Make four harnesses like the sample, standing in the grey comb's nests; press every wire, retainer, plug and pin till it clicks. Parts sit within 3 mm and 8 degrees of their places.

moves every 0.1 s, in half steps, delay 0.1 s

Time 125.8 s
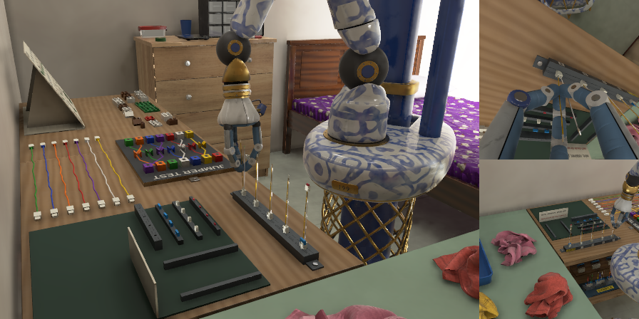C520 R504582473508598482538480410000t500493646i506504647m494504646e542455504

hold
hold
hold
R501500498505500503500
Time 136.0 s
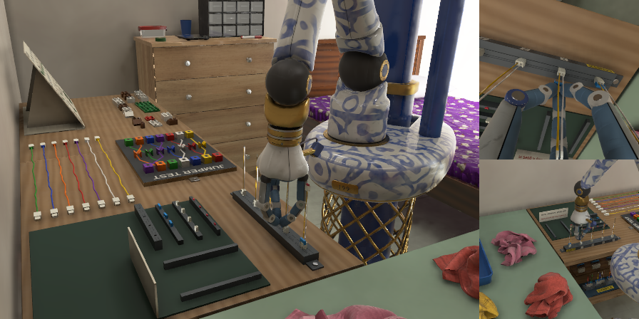C520 R520590427498600502517503401002t500490647i507506647m493503646e544463469

hold
hold
hold
hold
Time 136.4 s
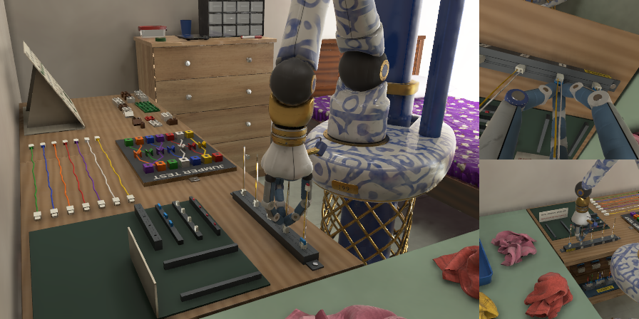C520 R522590428498600502517503401002t500490647i507506647m493503646e545462469

R500502498
hold
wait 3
R500500498
R500502498
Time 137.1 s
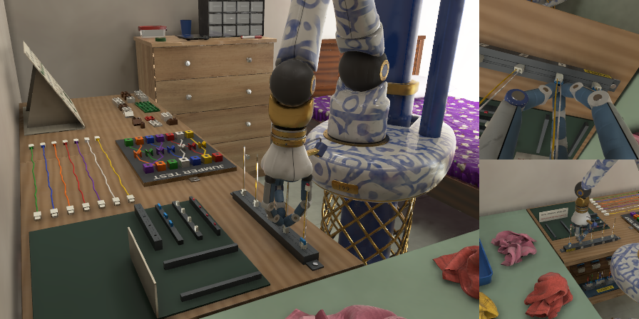C520 R522590428498600502517503401002t500490647i507506647m493503646e545463469

R500504500502500501500
R500504502
R500502500500500500500
R500500500
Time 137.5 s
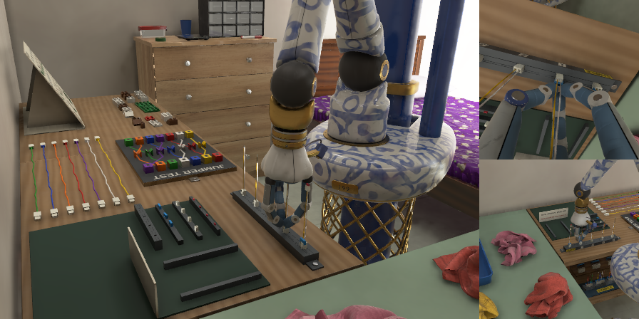C520 R522591428497600503517504401002t500490647i507506647m493503646e545463468

hold
hold
hold
Rt500501499i499498498m500500499
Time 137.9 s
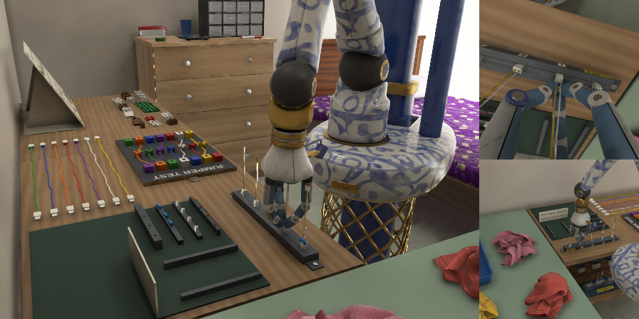C520 R522591428498600503517503401002t500490647i507506647m493503646e545463468

Rt500498500i502500499m497502500
Rt500496500i505501500m495503501
Rt500496500m495503501
hold
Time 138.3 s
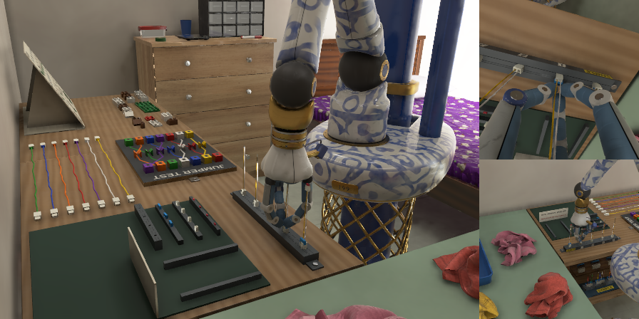C520 R522591428498600503517503401006t500488646i509506646m491505646e545463468

hold
Rm499501500
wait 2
R500492500501500498500t500495500i504503500m496503500
R500486502504502493500
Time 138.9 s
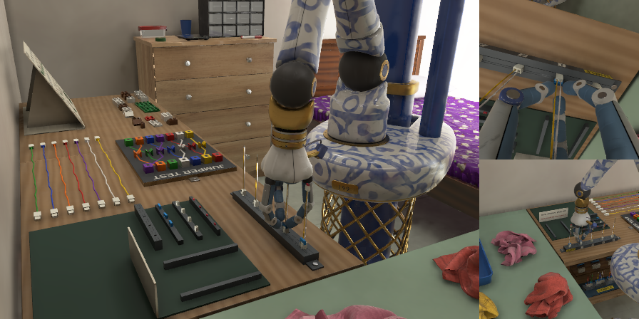C520 R522591428498600503517503401013t500485646i512507647m488507646e545463468

R502488501507506488500
R502494501510510483500t500499500m498501500
R500498502511510479500
R500500502511510479500
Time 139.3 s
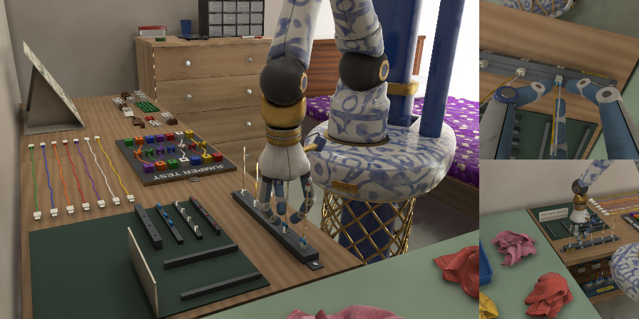C520 R522589428508599509512508401022t500481646i516510647m484510646e543464468

R503500503511510479500
R503498503511512479500
R501498504511512479500
R500498502511510479500
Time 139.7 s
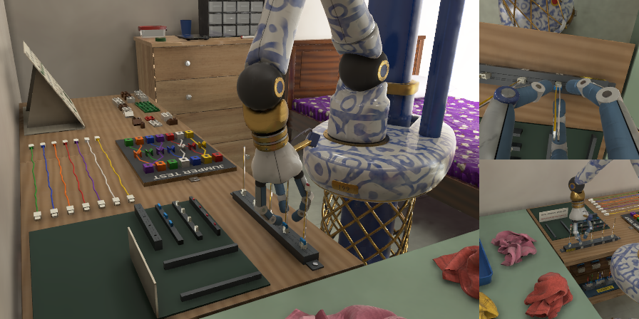C520 R523588429524596516506515401022t500481646i516510647m484510646e536468467

R502498501511510479500
R503500503511510479500
R503500503513510478500
R501500504512510481500
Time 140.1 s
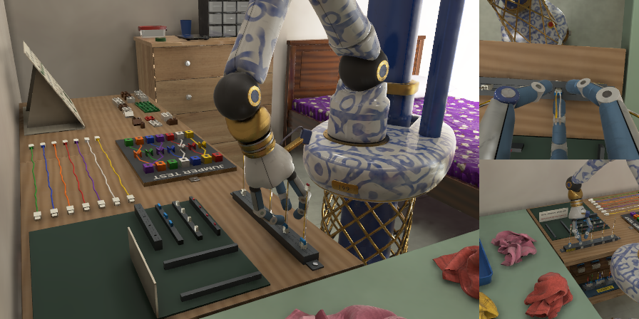C520 R524588430540589521502522403022t500481646i516510647m484510646e530473465

R500504502509508486500
R500508502506506490500
R500510500
R500508500
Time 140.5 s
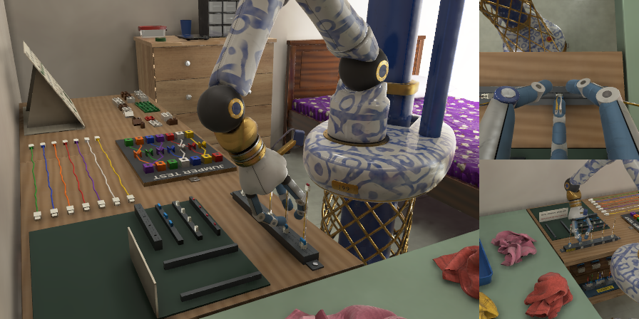C520 R524589430549584524499528404022t500481646i516510647m484510646e525479463

R500508500
hold
R502504501
R502504501m496502502
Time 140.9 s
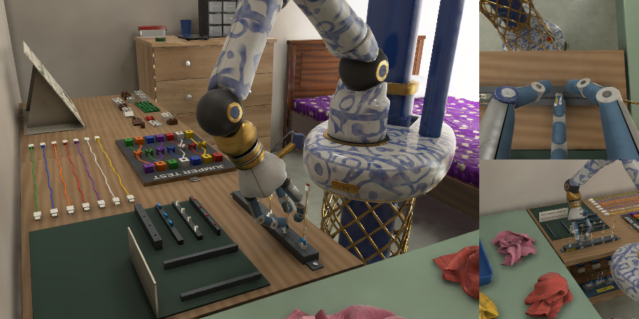C520 R524590430549584524499528404020t500481646i516510647m486508645e525480462

hold
Rm495502503
Rm494503504
hold
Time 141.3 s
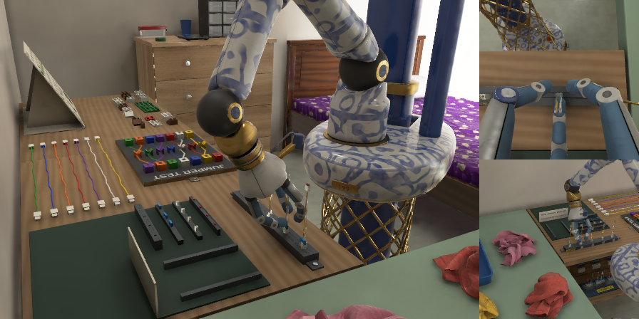C520 R524590430549584524499528404020t500481646i516510647m486508645e525480462

Rm493504504
Rm492504504
Rm492505504
Rm491505504
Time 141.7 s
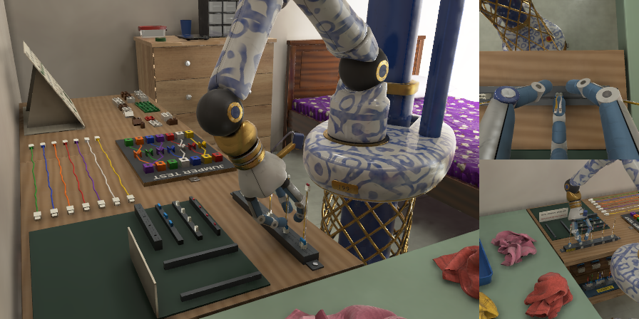C520 R524590430549584524499528404020t500481646i516510647m486508645e525480462

R500500500m490505504
R498488499m490506504
R486480493m490506504
R459482483
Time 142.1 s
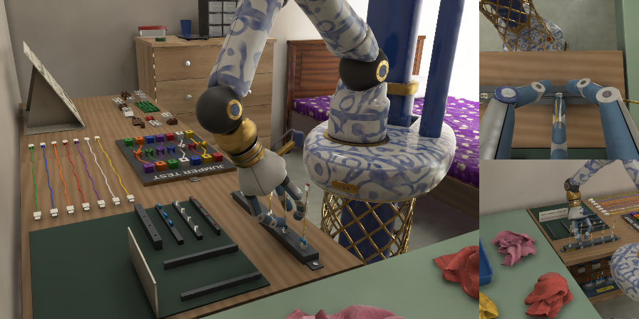C520 R524588430549584524499528404025t500481646i516510647m480511648e525479462

R433490479497500505500t500504500i496497500m506496499
R413496489493498514500t500505498i493496497m513493495
R405500508487498524500t500501500i499499499m507496497
R397502518484498530500t500501500i497498499m506497497
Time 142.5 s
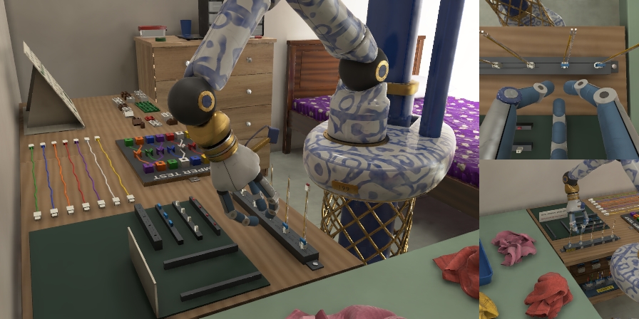C520 R509586427543587522498525403015t500485646i512507646m485509647e522482462

R396502522483500533500t500511495i486492492m515491491
R396504522483500535500t500502501i500500501m501499501
R394504523483498535500t500506498i493496497m507496497
R396504522483498535500t500495503i506504504m495504504
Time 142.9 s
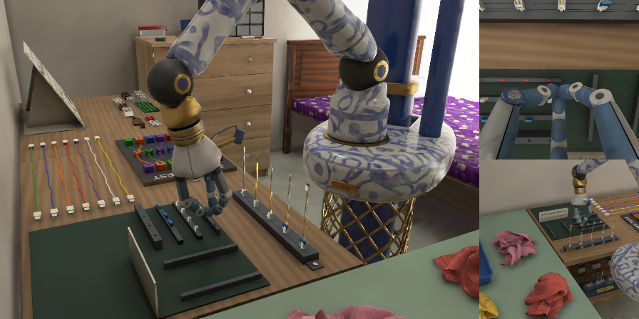C520 R487587431522597511494512401003t500489645i507504644m492504644e521479468

R400506521485498532500
R426516517487498526500t500496502
R453524509492500518500m498501501
R479518505
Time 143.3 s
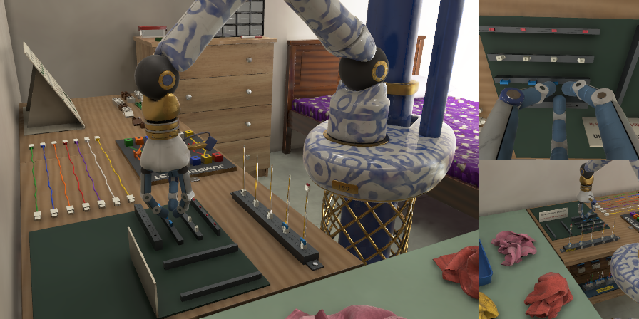C520 R468590435503600502494502400012t500486647i512507647m488507647e519479472

hold
hold
R500500500
R500502500
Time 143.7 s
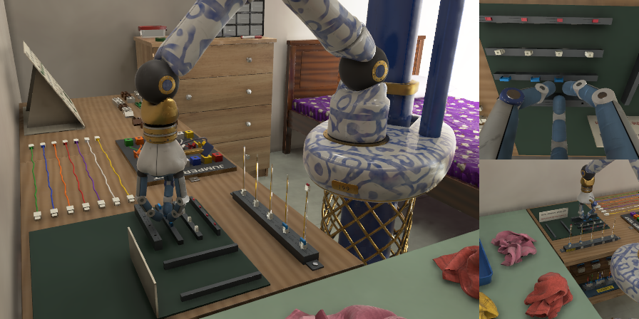C520 R466592435500600501494501400012t500486647i512507647m488507647e518479472

R500510500499498502500
R500516500
R500512500
hold
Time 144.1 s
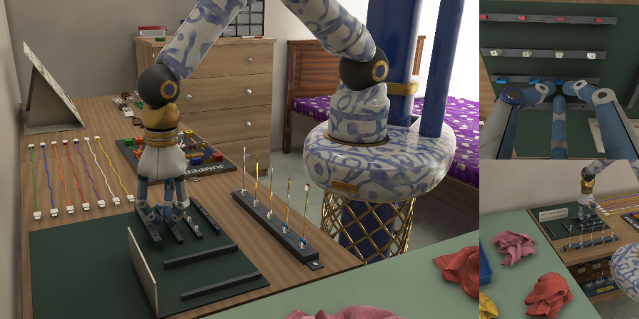C520 R466594435499600500494500400012t500486647i512507647m488507647e518480472

hold
hold
hold
hold
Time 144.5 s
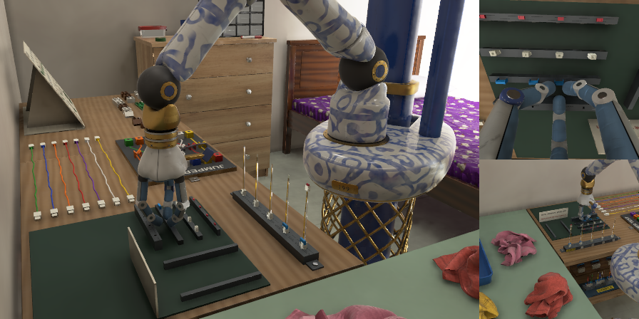C520 R466594435499600500494500400012t500486647i512507647m488507647e517480472

hold
hold
hold
Rt500501500i499500500
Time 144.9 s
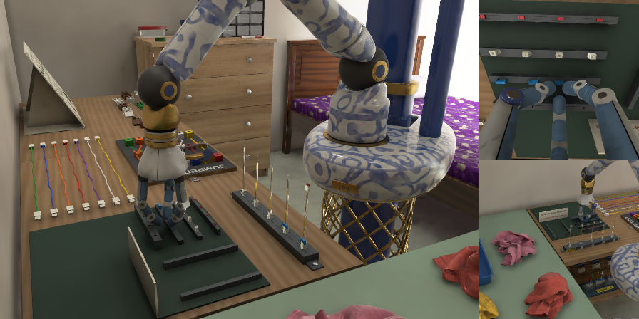C520 R466594435499600500494500400012t500486647i512507647m488507647e517480472

Rt500505500i496497500m504497500
Rt500505500
Rt500505500i495497500m505497500
Rt500505500i495497500m505497500
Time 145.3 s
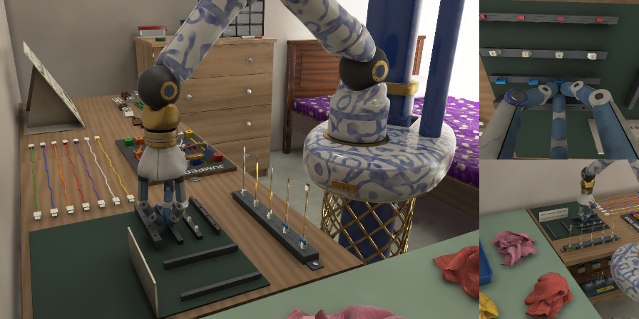C520 R466594435499600500494500400005t500490647i509505647m491505647e517480472

Rt500501500i499500500m505497500
Rt500503498i496497497m503499498
hold
hold
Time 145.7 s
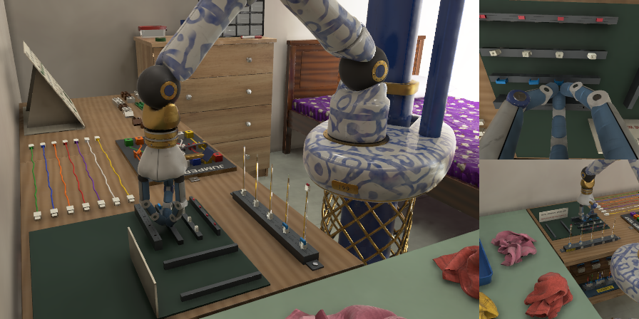C520 R466594435499600500494500400002t500490647i508506648m494503647e517480472

hold
hold
R500496500
R500490500
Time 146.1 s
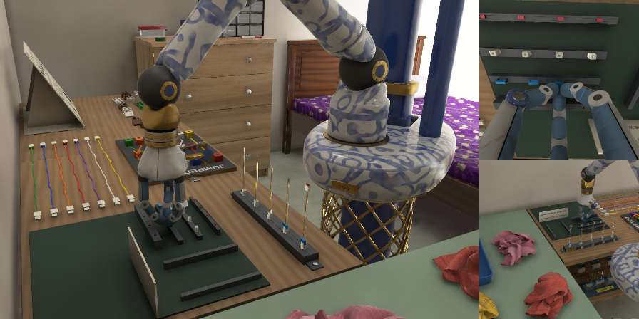C520 R466594435499600500494500400002t500490647i508506647m494504646e517480472

R500486500
R500486500
R500490500
R500494500
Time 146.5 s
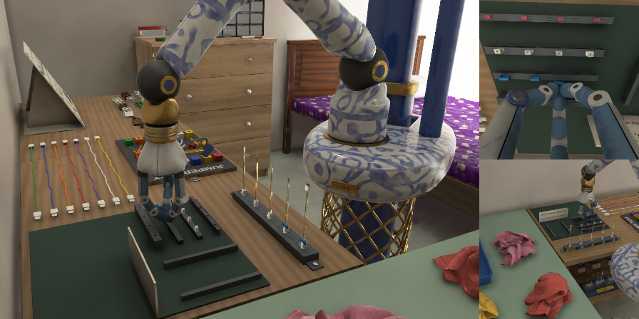C520 R466591435499600500494500400002t500490647i508506647m494504646e518479472

hold
hold
R506498501
R531492501500498500500
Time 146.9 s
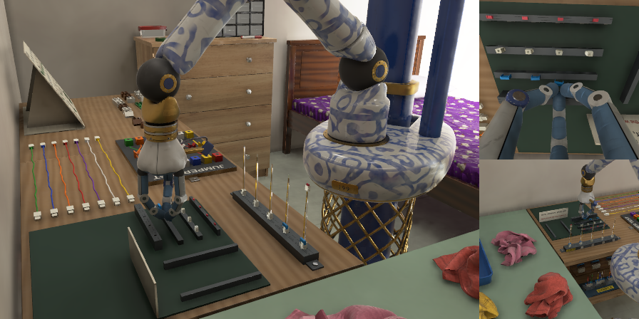C520 R466591435499600500494500400002t500490647i508506647m494504646e518479473

R560486502500496500500
R588488506502494501500
R602494507502492501500
R608496506502492501500
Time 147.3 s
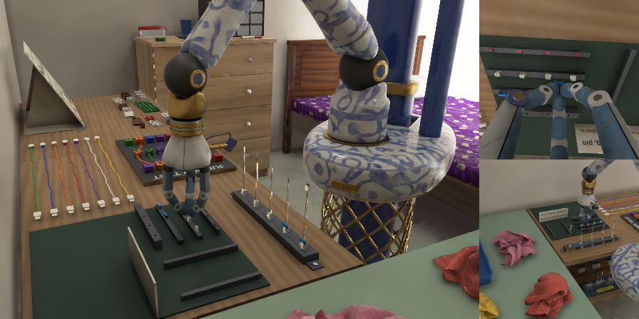C520 R480589436498600501498501400002t500490647i508506647m494504646e525472473

R608498506502492500500
R605500508502492500500
R595502511502494500500
R576504517
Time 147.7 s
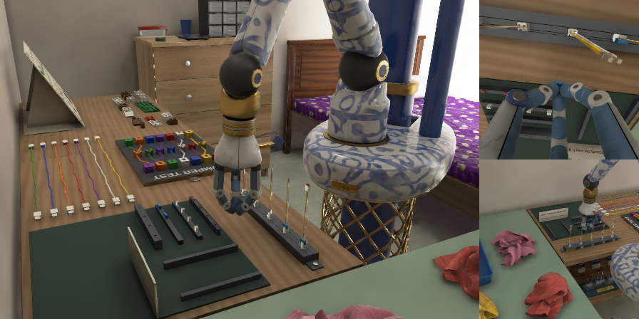C520 R502589437497600501504501400002t500490647i508506647m494504646e537464474

R558504521
R541504519
R528502514
R516502507
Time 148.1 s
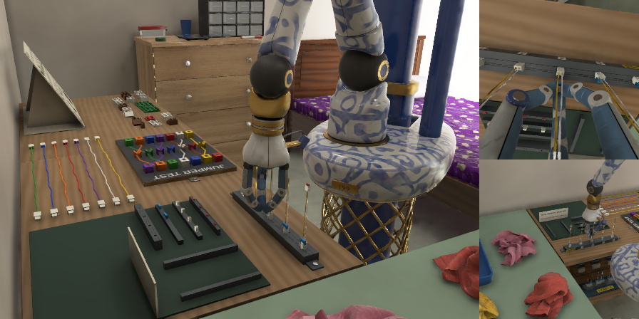C520 R514590441497600502504502400002t500490647i507506647m494504646e544460475

hold
hold
hold
R498502500
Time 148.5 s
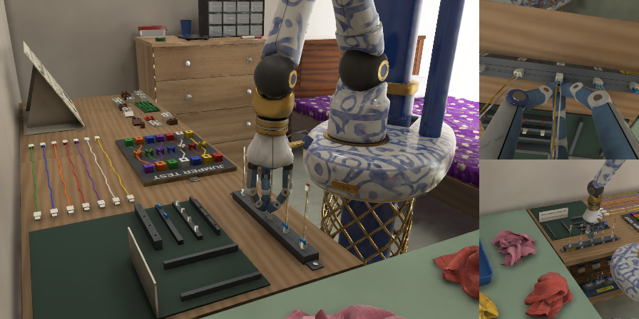C520 R515590441497600502504502400002t500490647i507506647m494504646e545460475

R500504500
R500504500
hold
hold
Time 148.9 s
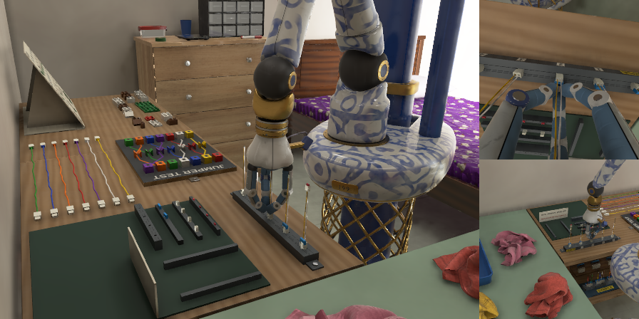C520 R515591441497600502504502400002t500490647i507506647m494504646e544460475

R500498500
R500496500
R500496500
hold
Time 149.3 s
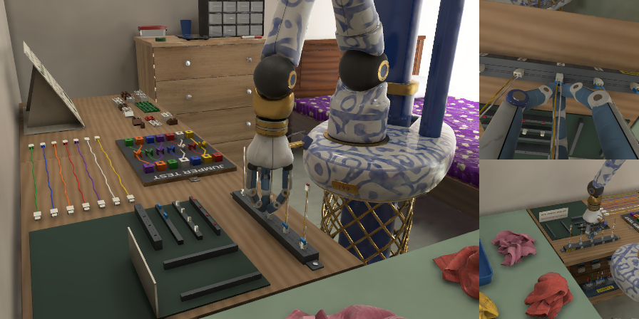C520 R515590441497600502504502400002t500490647i507506647m494504646e544460475

hold
R500498498502492501500
R500498498505486503500
R501500498505488503500
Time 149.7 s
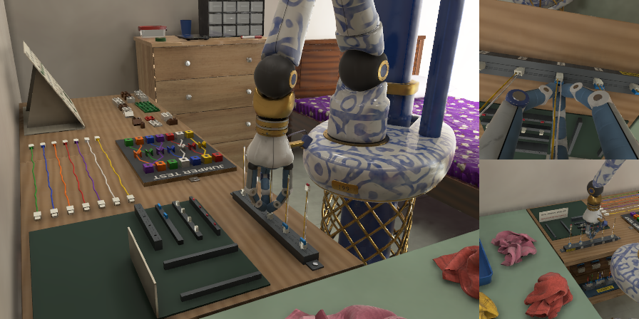C520 R515590441496600503508503400002t500490647i507506647m494504646e545460475

hold
R500500500
hold
hold
R500500500500500498500
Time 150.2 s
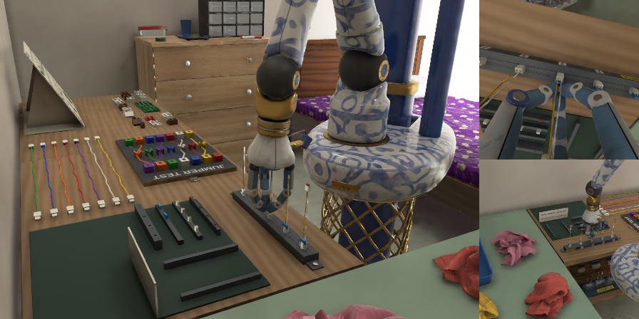C520 R515590441495600504511505401002t500490647i507506647m494504646e545460474

R500500500501500496500
R500502500
R500506500
hold
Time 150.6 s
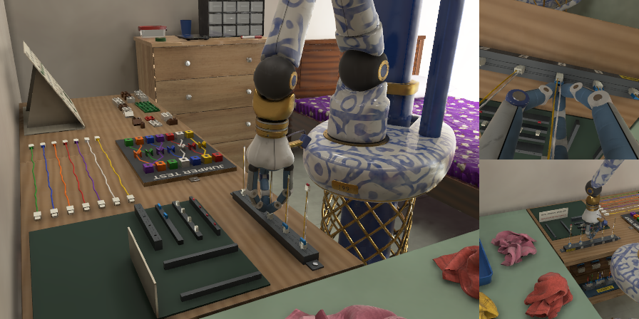C520 R515590441497600505512505401002t500490647i507506647m494504646e544461474

hold
hold
Rt500502498i498497498m501500499
Rt500500499i501499499m498501500
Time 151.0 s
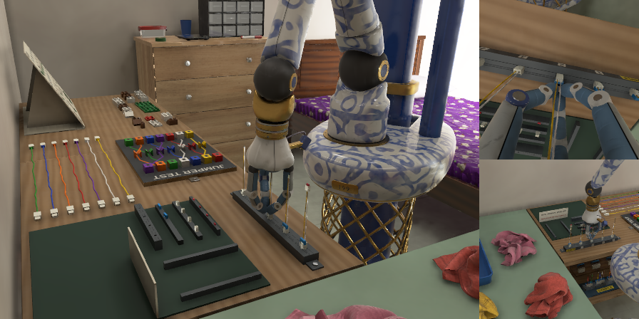C520 R515591441497600505512505401002t500490647i507506647m494504646e544461474

Rt500497500i504500500m495503501
Rt500496500i505501500m495503501
Rt500496500
hold
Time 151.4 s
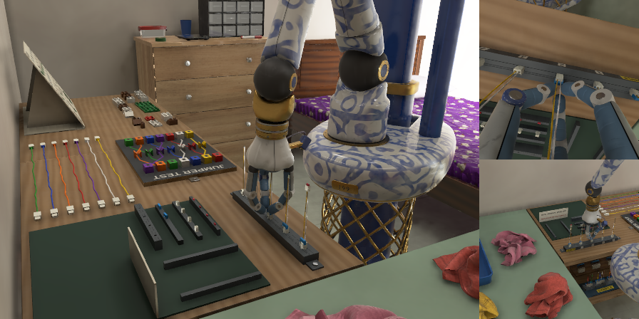C520 R515591441497600505512505401009t500487646i511506647m489506647e544461474

Rm499501500
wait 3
R500492500501502498500t500495500i504502500m495502500
R500486500503502493500
R500488502506506488500m496502500
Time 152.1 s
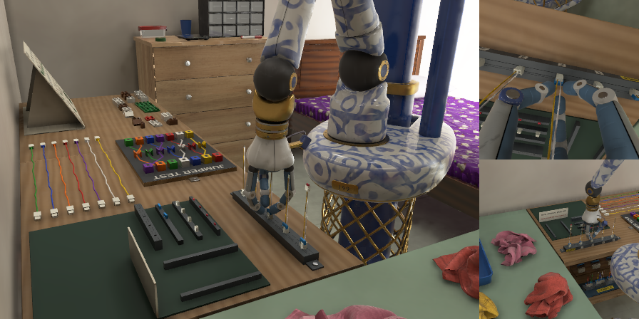C520 R515590441498600505511505401014t500485646i513507647m487507647e544461474

R502494501508508482500i502501500
R502498501511508479500
R500498502511508479500
R500498502511510479500
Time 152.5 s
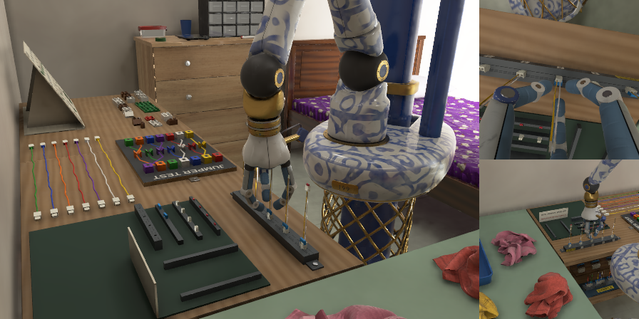C520 R516588442510599511507510401022t500481646i516509647m483509647e540462474

R502500501511510477500
R503500503509510477500
R503498503510508479500
R501498504511508479500
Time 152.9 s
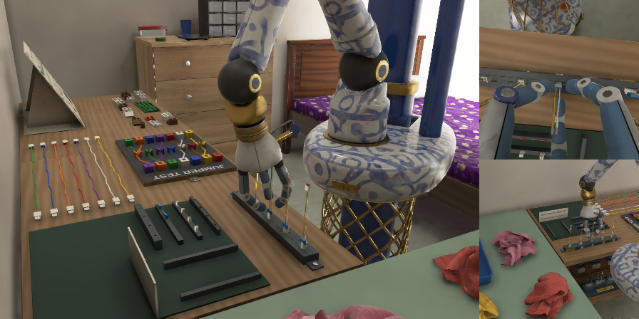C520 R517588442526595517502517401022t500481646i517509647m483509647e533467472

R500498502511510479500
R500500502510510479500
R503500503510508481500
R502504501509506484500
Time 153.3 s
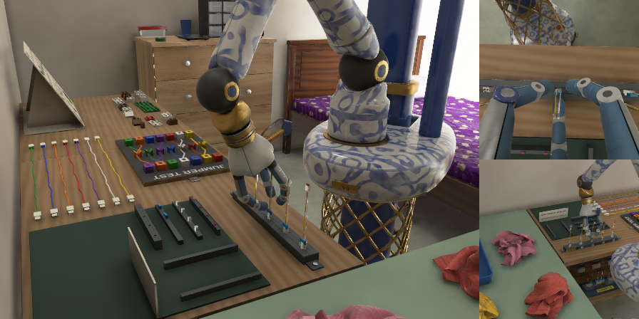C520 R517587443541588522499524403022t500481646i517509647m483509647e527472470

R500508502506504490500
R500510502501502496500
R500508500
R500506500500500500500
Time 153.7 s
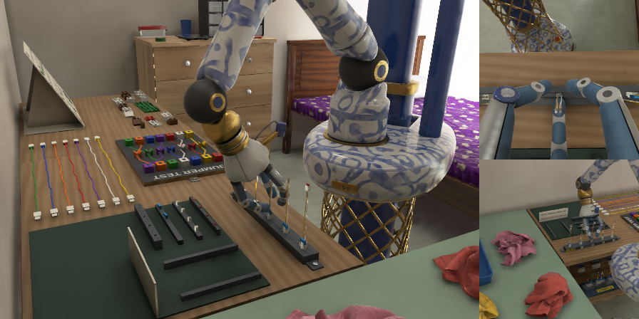C520 R518589444549584524498528404022t500481646i517509647m484509647e523476469

R500506500
Rm498502501
R502504501
hold
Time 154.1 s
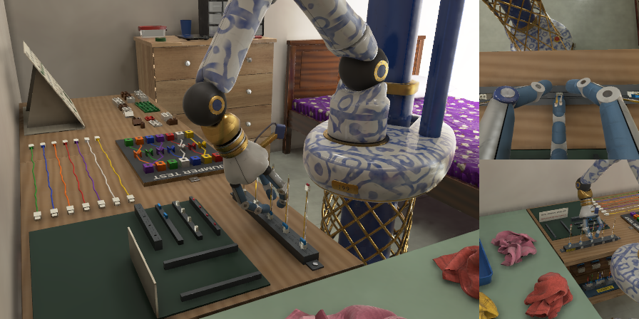C520 R518590443549584524498528404021t500481646i517509647m486508645e523477468

Rm496503502
Rm495503503
Rm494503503
Rm494504503
Rm493504503
R500502500
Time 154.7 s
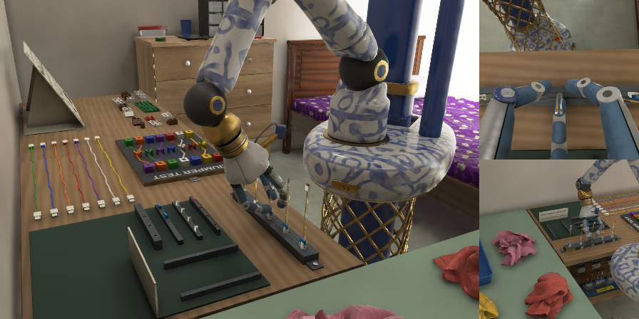C520 R518590444549584524498528404020t500481646i517509647m486508645e523477468

Rm492504504
Rm492505504
Rm491505504
R500494498
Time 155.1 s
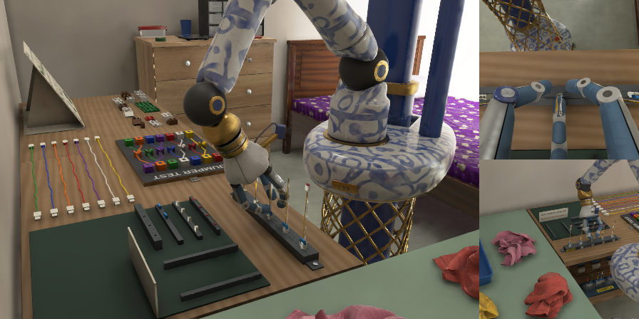C520 R518590443549584524498528404021t500481646i517509647m486508645e523477468

R495482497m490505504
R477480489m491505503
R450484479t500501500i499500500m500500501
R428494480496498507500t500504500i496498500m509495498
